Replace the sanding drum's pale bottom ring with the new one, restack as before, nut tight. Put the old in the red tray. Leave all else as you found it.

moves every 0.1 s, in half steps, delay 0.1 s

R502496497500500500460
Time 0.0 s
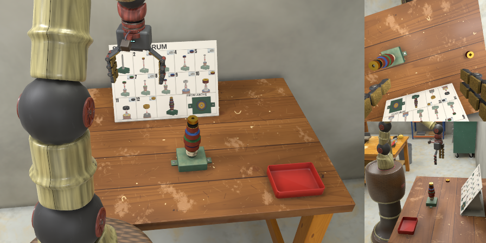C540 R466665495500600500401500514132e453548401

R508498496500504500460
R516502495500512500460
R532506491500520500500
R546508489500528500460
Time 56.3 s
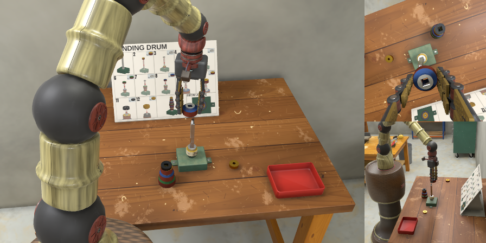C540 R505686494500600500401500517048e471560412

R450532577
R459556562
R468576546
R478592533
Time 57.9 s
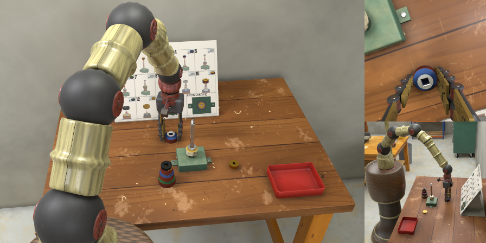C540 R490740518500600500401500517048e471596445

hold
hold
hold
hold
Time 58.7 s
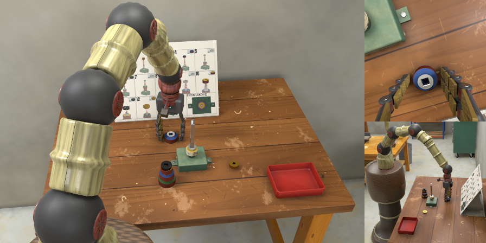C540 R490740518500600500401500517066e471596445

R500440497
R499418494
R501400496
R503394492
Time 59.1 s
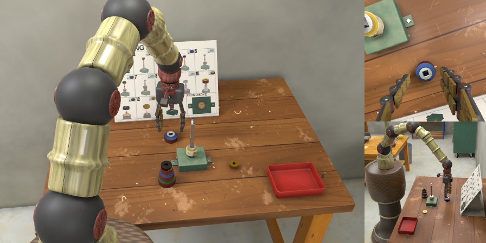C540 R490726518501600501401501517061e470588441

R508392489
R512392484
R516396472
R522400464
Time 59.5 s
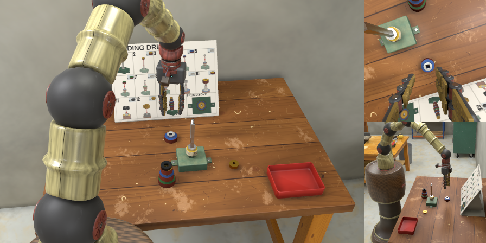C540 R492704515501600501401500517044e468576432

R531414448
R540430433
R548458419
R554484415
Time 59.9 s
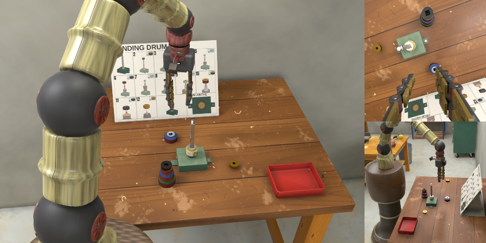C540 R499687503501600501401500517044e468564419

R548510423
R537528440
R521552466
R506572485
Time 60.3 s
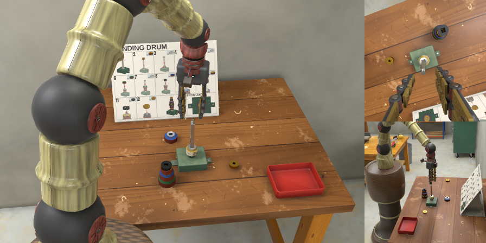C540 R509691488500600501401500517044e472560410

R500590497
R498598499500500500500
R500594497
R501582496
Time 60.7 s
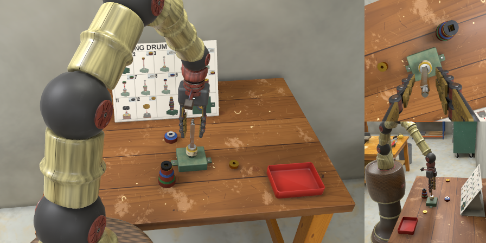C540 R509712488500600499401500517044e476568418

R500558497
R497534498
R498512499
R498500499
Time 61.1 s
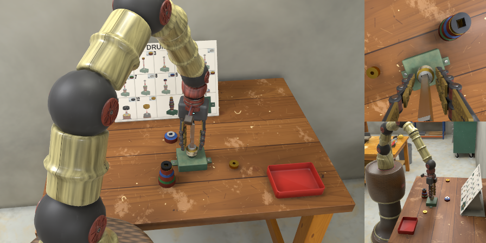C540 R509723488500600500401500517044e479575424

hold
R498496499500500500478
hold
hold
hold
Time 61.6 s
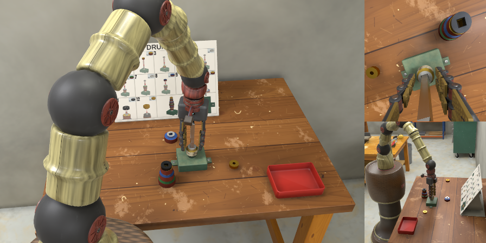C540 R509723488500600500401500517041e479575424

hold
hold
hold
hold
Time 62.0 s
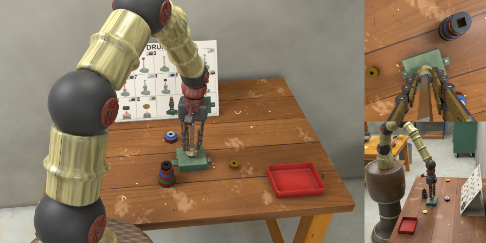C540 R509723488500600500401500517028e479575424

hold
R500496497500500500490
hold
hold
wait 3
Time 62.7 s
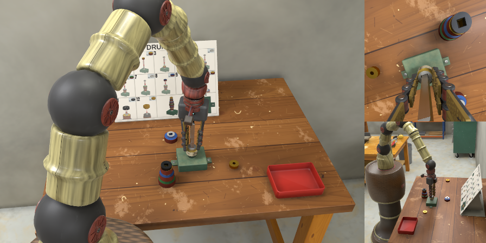C540 R509723488500600500401500517028e479575424

hold
R498484499
R498466499
R500440497
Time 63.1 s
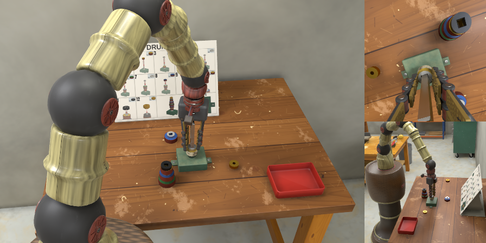C540 R509723488500600500401500517028e479575423

R498420496
R498408496
R498406499
R500408497
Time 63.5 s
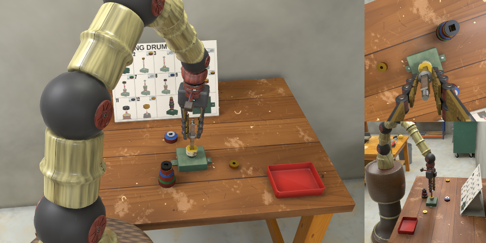C540 R509707488500600501401500517028e476567416

R498414499
R487430500
R469448504
R438470509500494500500
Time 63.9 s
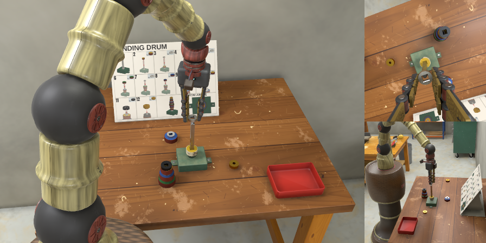C540 R508690488500600500401500517028e472559409

R411484516500488500500
R395494516500484500500
R391496518500484500500
R391498518502484501500
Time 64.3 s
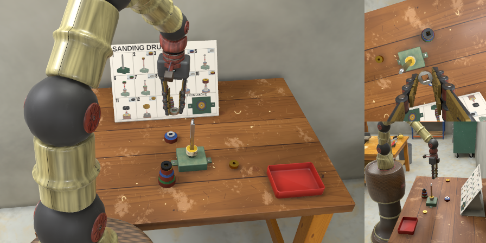C540 R491686491501600500400501510028e464557408

R392502517500484503500
R394504518500482503500
R393506520500482503500
R394510518500484503500
